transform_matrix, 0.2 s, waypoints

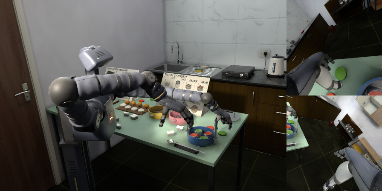R 463 -271 323, 0 0 -100, 100 0 0, 96, tips 15 -12 123, 21 106 124, 4 106 125, -13 107 122, -28 104 102. L 774 217 46, 0 0 -100, -100 0 0, 43, tips 15 -7 124, 15 -86 126, 6 -44 74, -10 -40 66, -22 -39 60. Base. Camera 440 -1147 764, -11 94 -33, 99 9 -7
right matrix: 0.000 1.000 -0.001 0.463 1.000 0.000 0.000 -0.271 0.000 -0.001 -1.000 0.323; gripper: 0.096; thumb: 0.015 -0.012 0.123; index: 0.021 0.106 0.124; middle: 0.004 0.106 0.125; ring: -0.013 0.107 0.122; little: -0.028 0.104 0.102
left matrix: -0.004 -1.000 -0.001 0.774 -1.000 0.004 -0.002 0.217 0.002 0.001 -1.000 0.046; gripper: 0.043; thumb: 0.015 -0.007 0.124; index: 0.015 -0.086 0.126; middle: 0.006 -0.044 0.074; ring: -0.010 -0.040 0.066; little: -0.022 -0.039 0.060
base: 0.000 0.000 0.000

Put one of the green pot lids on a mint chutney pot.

right matrix: 0.000 1.000 0.000 0.462 1.000 0.000 0.000 -0.270 0.000 0.000 -1.000 0.323
left matrix: -0.007 -1.000 0.001 0.773 -1.000 0.007 -0.001 0.216 0.001 -0.001 -1.000 0.043; thumb: 0.015 -0.008 0.124; ring: -0.010 -0.040 0.065; little: -0.021 -0.039 0.059
